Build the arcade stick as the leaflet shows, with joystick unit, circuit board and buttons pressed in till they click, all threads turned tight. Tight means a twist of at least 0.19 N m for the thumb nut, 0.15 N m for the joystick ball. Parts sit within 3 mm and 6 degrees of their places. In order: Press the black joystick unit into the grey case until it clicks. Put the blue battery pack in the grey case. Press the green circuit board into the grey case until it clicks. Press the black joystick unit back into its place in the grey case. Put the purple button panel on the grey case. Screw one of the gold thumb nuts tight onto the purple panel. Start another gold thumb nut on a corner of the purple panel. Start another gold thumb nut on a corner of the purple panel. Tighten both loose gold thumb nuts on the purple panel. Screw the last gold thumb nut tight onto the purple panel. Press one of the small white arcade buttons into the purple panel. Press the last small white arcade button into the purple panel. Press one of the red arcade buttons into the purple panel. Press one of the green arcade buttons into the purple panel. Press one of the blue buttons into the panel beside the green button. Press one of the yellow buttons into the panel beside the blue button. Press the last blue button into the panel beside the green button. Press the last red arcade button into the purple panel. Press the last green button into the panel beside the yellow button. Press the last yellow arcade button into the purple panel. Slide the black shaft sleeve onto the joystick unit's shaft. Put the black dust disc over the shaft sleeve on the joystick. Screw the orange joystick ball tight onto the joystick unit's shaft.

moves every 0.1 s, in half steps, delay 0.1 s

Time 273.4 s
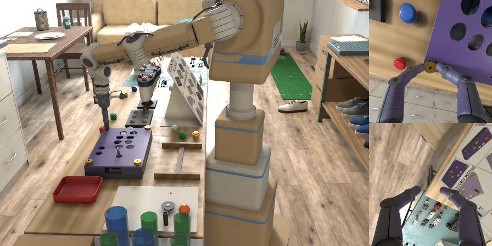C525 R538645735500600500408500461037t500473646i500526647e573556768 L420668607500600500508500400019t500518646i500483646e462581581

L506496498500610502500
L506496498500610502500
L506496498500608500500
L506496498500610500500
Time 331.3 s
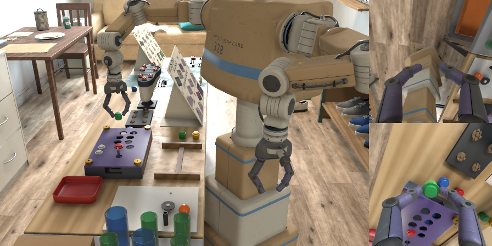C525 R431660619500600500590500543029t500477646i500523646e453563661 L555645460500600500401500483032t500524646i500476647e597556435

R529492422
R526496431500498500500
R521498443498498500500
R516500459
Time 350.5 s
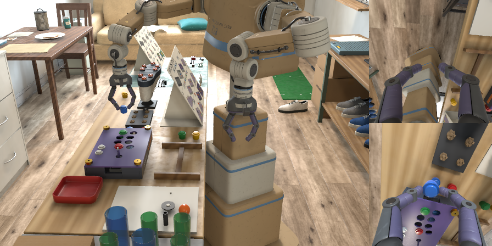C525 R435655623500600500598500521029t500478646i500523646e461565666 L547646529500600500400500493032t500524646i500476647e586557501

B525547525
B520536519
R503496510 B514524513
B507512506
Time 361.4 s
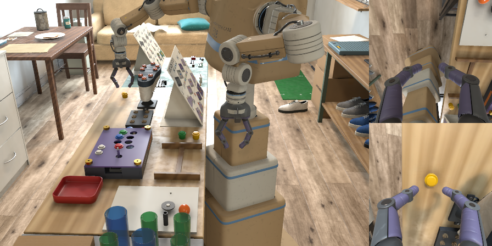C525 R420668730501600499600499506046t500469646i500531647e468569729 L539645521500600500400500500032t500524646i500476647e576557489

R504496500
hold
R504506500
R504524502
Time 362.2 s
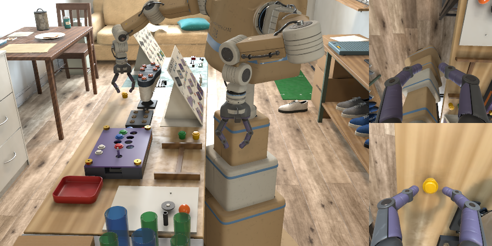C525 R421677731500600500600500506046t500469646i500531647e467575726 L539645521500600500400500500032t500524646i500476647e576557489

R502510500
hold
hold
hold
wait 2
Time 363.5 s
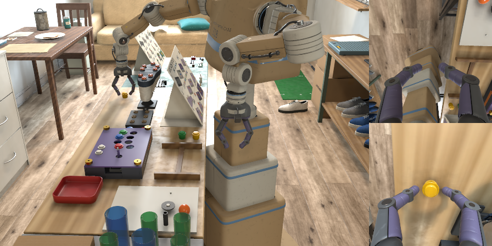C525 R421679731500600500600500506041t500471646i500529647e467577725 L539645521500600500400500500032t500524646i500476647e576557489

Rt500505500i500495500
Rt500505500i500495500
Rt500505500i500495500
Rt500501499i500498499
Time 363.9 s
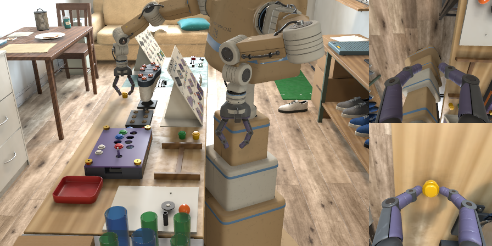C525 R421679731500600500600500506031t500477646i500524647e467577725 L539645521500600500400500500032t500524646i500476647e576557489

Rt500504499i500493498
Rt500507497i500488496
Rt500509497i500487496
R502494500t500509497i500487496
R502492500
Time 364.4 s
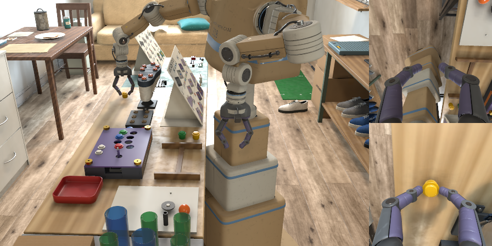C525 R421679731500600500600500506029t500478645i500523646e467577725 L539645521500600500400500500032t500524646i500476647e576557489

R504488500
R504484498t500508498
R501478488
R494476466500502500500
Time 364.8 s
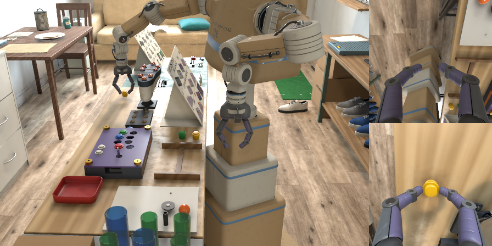C525 R421676730500600500600500506029t500478646i500523646e467575726 L539645521500600500400500500032t500524646i500476647e576557489

R489472445
R486468431500502500500
R486464425
R488468429500502500500
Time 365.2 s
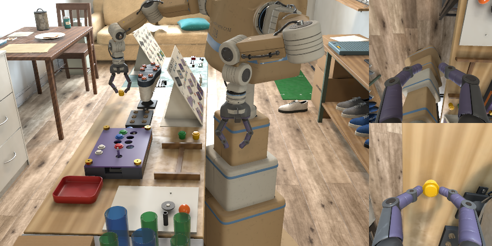C525 R418671719500600500600500504029t500478646i500523646e465572724 L539645521500600500400500500032t500524646i500476647e576557489

R490470437498504500500
R491474445
R494480462
R499490482500500498500
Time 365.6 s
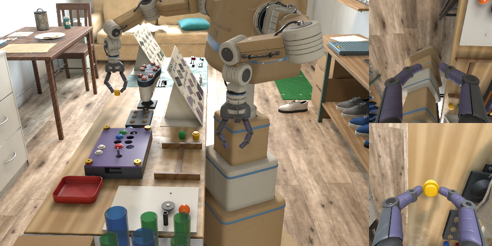C525 R415666707499600500600501503029t500478646i500523646e463569718 L539645521500600500400500500032t500524646i500476647e576557489

hold
hold
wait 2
B500500501
B501506509
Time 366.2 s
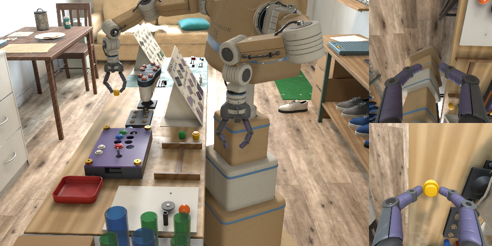C525 R415665705500600500600500503029t500478646i500523646e462569716 L539645521500600500400500500032t500524646i500476647e576557489

B502517525
B502528543
R507490490502500502500 B503536556
B503541564
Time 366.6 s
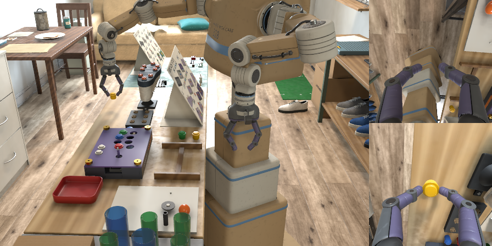C525 R411666690501600499600500509029t500478646i500523646e458569703 L548645514500600499400500493032t500524646i500476647e588557485

R504496502 B503541565
B503537559
B503531548
B502520530
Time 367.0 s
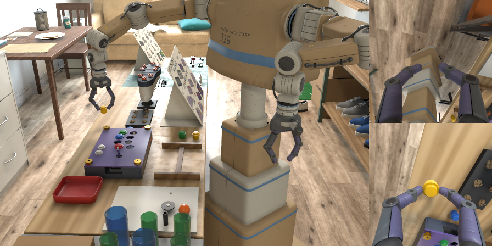C525 R409665646500600500596500527029t500478646i500523646e452569668 L575646497500600500403500475032t500524646i500476647e618557476

hold
hold
hold
hold
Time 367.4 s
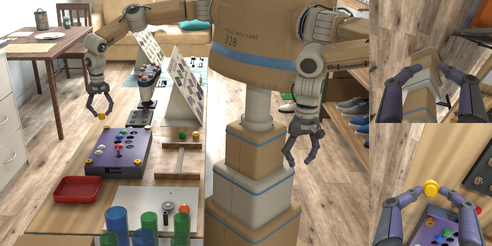C525 R410665633500600500595500532029t500478646i500523646e451569657 L583645494500600500405500470032t500524646i500476647e627557474

hold
hold
hold
hold
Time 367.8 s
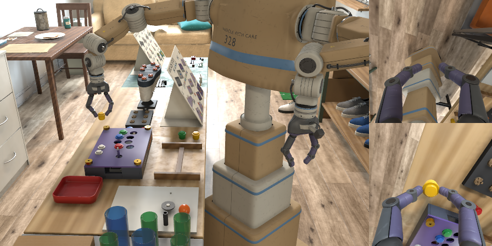C525 R410665633500600500595500532029t500478646i500523646e451569658 L583646494500600500405500470032t500524646i500476647e628557474

R504480498
R509462488
R518458471
R527460451
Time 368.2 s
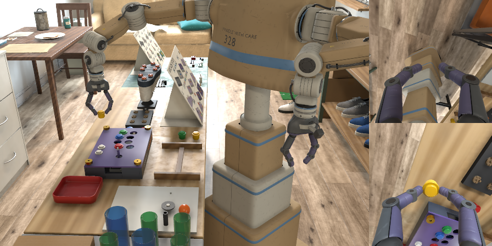C525 R410662632500600500595500532029t500478646i500523646e451567659 L583645494500600500405500470032t500524646i500476647e628557474

R536464432500502500500
R541468416
R545478410500502498500
R547486407e506492432
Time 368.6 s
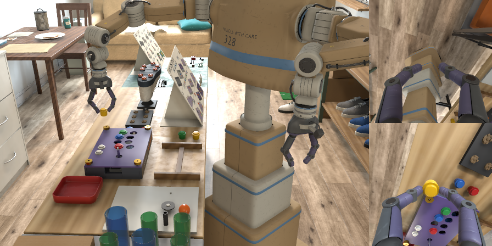C525 R416655619499600500595501531029t500478646i500523646e451563655 L583645494500600500404500470032t500524646i500476647e628557474

R550494403500502498500e509494420
R545502408e513504419
R543510414e519514421
R541516420e524518425
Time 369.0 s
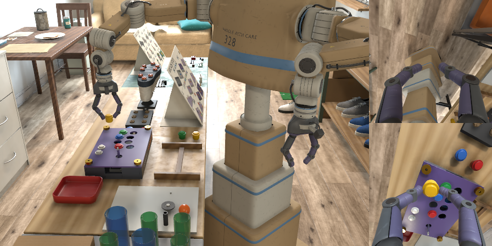C525 R426654599500600500595500530029t500478646i500523646e452562640 L583646494500600500404500470032t500524646i500476647e628557474

R534518434498502500500e522514431
R529518446e522516439
R522514457
R518510471
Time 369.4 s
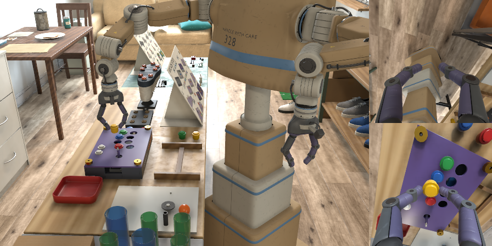C525 R433658583500600500596500529029t500478646i500523646e457565626 L583646494500600500404500470032t500524646i500476647e628557474

R511504485
hold
hold
hold
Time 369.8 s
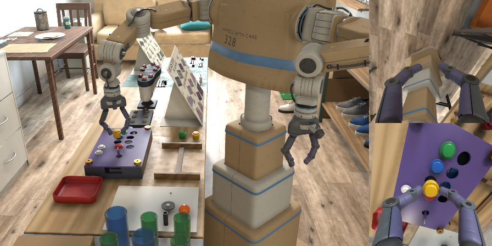C525 R435660579500600500596500529029t500478646i500523646e459567622 L583646493500600500404500470032t500524646i500476647e628557474

hold
hold
R500498504
hold
hold
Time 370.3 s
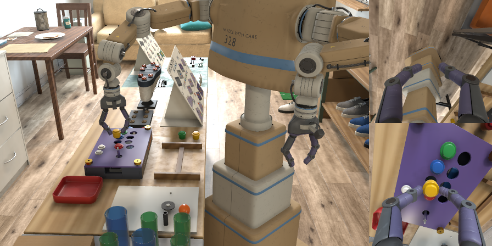C525 R435660579500600500596500529029t500478646i500523646e459567622 L583646493500600500404500470032t500524646i500476647e628557475

R502498504
hold
R502500504
R504512504502500500500
R504524502504500502500
R504522502
R502516502
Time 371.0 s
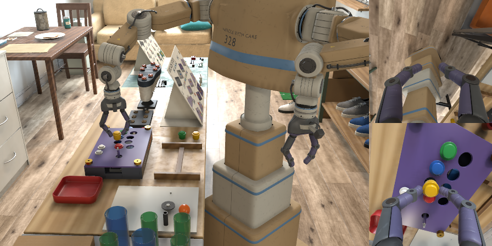C525 R435663579500600501596500529029t500478646i500523646e460569620 L583646494500600500405500470032t500524646i500476647e628557474

R502512504
R502510504
R502510504
R502508504
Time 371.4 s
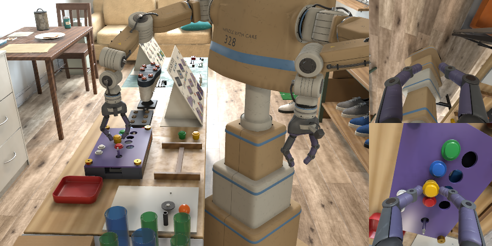C525 R435666579499600502596500529029t500478646i500523646e461571619 L583646494500600500404500470032t500524646i500476647e628557474

R502504504
hold
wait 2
Rt500504499i500494499
Rt500499500i500499500
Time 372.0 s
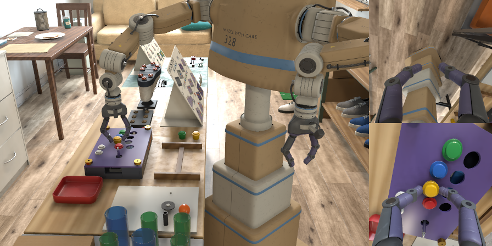C525 R435668579499600501596500529029t500478646i500523646e461572618 L583646494500600500404500470032t500524646i500476647e628557475

Rt500498500i500502500
Rt500497500i500503500
hold
Rt500498500
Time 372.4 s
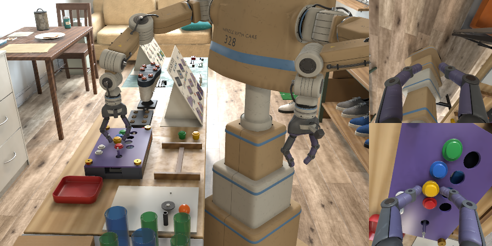C525 R435668579499600501596500529034t500475646i500526647e461572618 L583646493500600500404500470032t500524646i500476647e628557474

R502488504
R502472504t500499500
R492468502498500508500
R474480499491500520500
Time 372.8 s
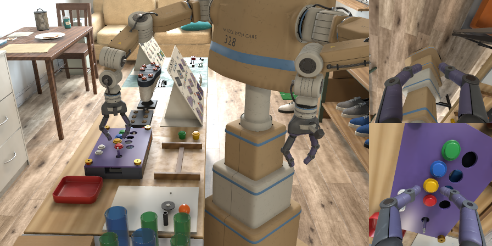C525 R434664578497600501596503529037t500473646i500526647e460570620 L583646493500600500404500470032t500524646i500476647e628557474

R470496498489500521500
R482510501493500514500
R496520502
R502524502
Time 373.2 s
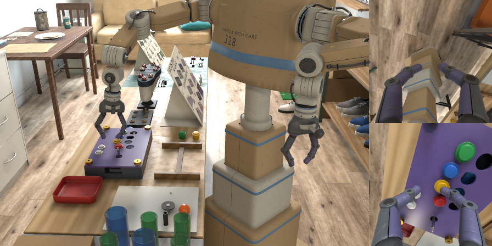C525 R430665578487599496595513529037t500473646i500526646e458570624 L583645494500600500404500470032t500524646i500476647e628557475

R502522502
Ri500502502
R496504502i500504504
R496484502
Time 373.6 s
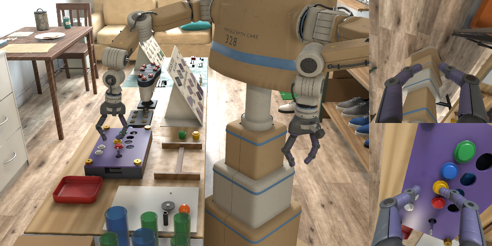C525 R430666578488599496595513529035t500473646i500525644e459571623 L583646494500600500404500470032t500524646i500476647e627557474

R500466504502500494500i500505504
R510454507507500480500
R514458505505500476500i500499499
R510476503503500486500
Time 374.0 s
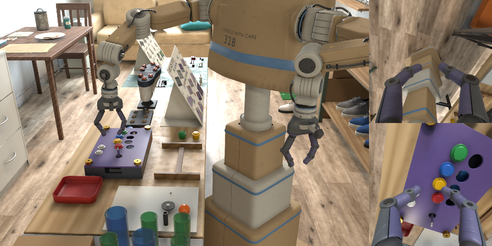C525 R431659578498600499596502529040t500473646i500529648e460567620 L583646493500600500405500470032t500524646i500476647e628557474

hold
hold
hold
R507500522t500496500i500504500
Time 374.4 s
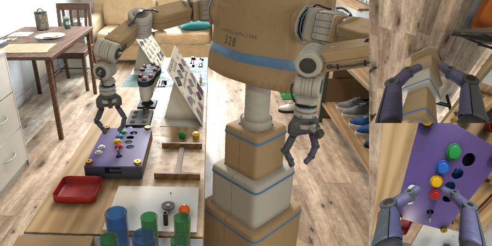C525 R431658578500600500596500529038t500473646i500527647e461567618 L583646494500600500405500470032t500524646i500476647e628557474

R510500541500498500500
R511502557498496500500
R514504567498496500500
R517506579500496498500
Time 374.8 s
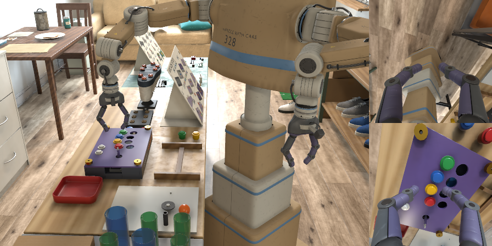C525 R433659586500600500595500531045t500469646i500531647e456566628 L583646494500600500404500470032t500524646i500476647e628557475

R519506587500494498500
R521508595500494500500
R520508597500494500500
R519508591500494498500
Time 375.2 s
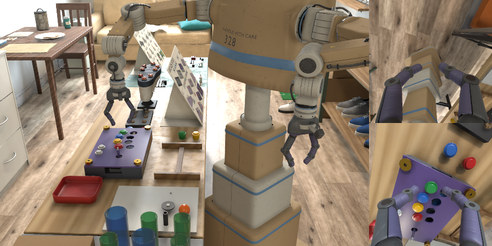C525 R437661606499600500594501535046t500469646i500531647e451566653 L583646494500600500404500470032t500524646i500476647e628557475

R517508583500494498500
R514512567500494498500
R513516551
R508522535502498500500
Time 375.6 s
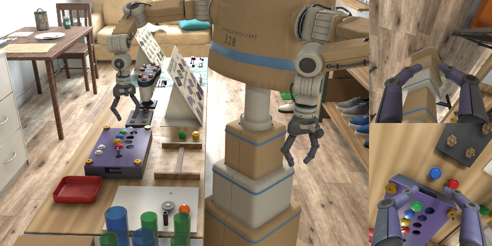C525 R440663620500600499592500538046t500469646i500531647e452567664 L583645494500600500404500470032t500524646i500476647e628557474

R503524514
R502516504
hold
hold
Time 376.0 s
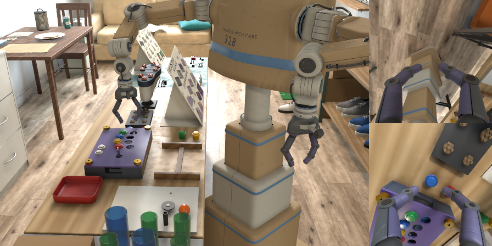C525 R440668623500600500592500539046t500469646i500531647e452569666 L583646494500600500404500470032t500524646i500476647e628557474

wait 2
R502498500
R500498498
R500498498
hold
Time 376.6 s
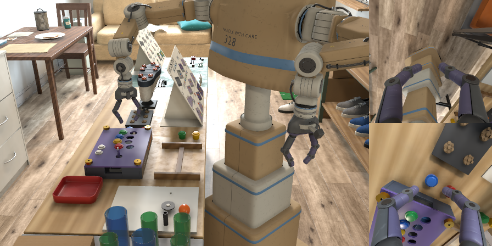C525 R440668622500600500592500539046t500469646i500531647e452569666 L583645494500600500404500470032t500524646i500476647e628557474

hold
R504516502
R504534504
R504546506
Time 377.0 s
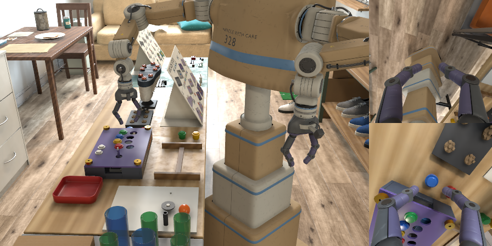C525 R440670622500600500592500539046t500469646i500531647e452570666 L583645494500600500404500470032t500524646i500476647e628557474

R504542506
R504530504e501512488
R504518504
hold
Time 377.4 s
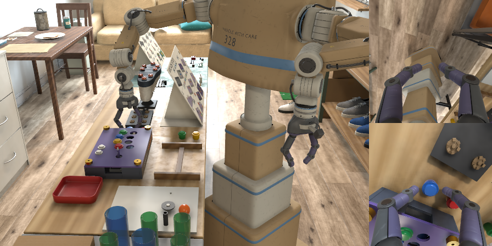C525 R441678623500600500592500539046t500469646i500531647e453574664 L583645494500600500404500470032t500524646i500476647e628557474

R502500502
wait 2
Rt500505500i500495500
hold
Rt500505500i500495500
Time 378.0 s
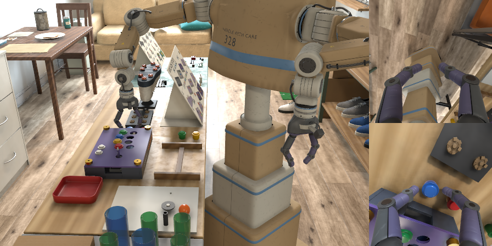C525 R441679623500600500592500539041t500471646i500529647e453574664 L583645494500600500404500470032t500524646i500476647e628557474

Rt500505500i500495500
Rt500505500i500495500
Rt500505500i500495500
Rt500501499i500498499
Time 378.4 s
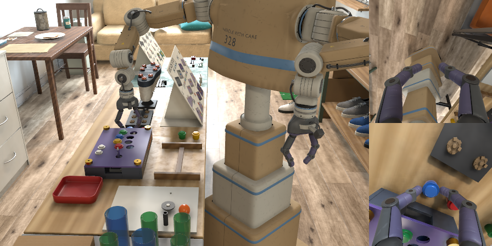C525 R441679623500600500592500539031t500477646i500524647e453574664 L583645494500600500404500470032t500524646i500476647e628557474

Rt500504499i500493498
Rt500507497i500488496
Rt500509497i500487496
Rt500509497i500487496
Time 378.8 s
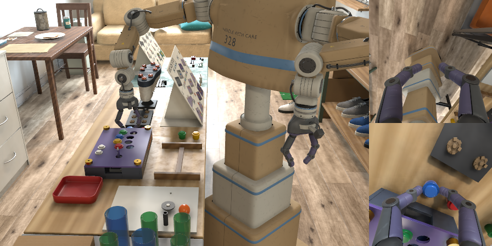C525 R441679623500600500592500539029t500477646i500523646e453574664 L583645494500600500404500470032t500524646i500476647e628557474

R502494502
R502492502
R502486500
R502480500498498500500
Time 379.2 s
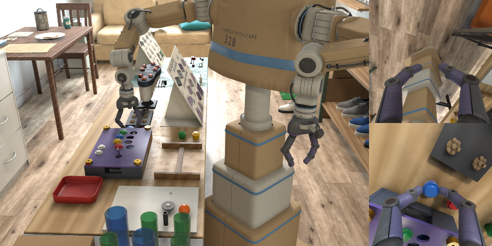C525 R441678623500600500592500539029t500478646i500523646e453574664 L583645494500600500404500470032t500524646i500476647e628557474

R502464498498494500500
R504450492500488500500
R509442478502478500500
R512444467500470500500
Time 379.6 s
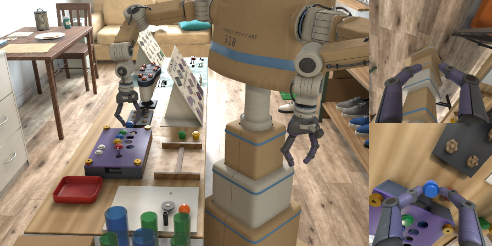C525 R442669621500600500588500547029t500478646i500523646e452569665 L583645494500600500404500470032t500524646i500476647e628557474

R515448457500466498500
R517452453500466498500
R519462447502466500500
R519474443500466500500
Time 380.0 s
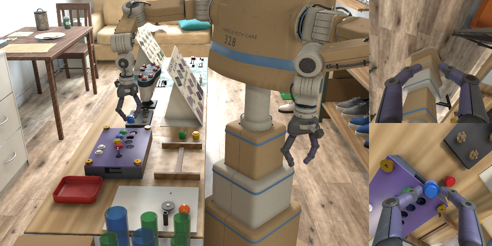C525 R445659611500600500574500567029t500478646i500523646e451564658 L583645494500600500404500470032t500524646i500476647e628557474

R519488443500468500500
R519500449500472500500
R516508459500476500500
R512510469500482500500
